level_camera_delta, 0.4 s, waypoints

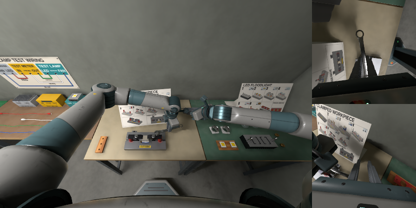R 209 567 444, -36 70 61, 86 0 50, 28. L 91 666 359, 0 100 0, 28 0 -96, 17. Base. Head 0 48. Camera 794, 0 75 67, 100 0 0

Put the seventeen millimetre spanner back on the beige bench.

R499500500 L386431480500477500483 B500500500
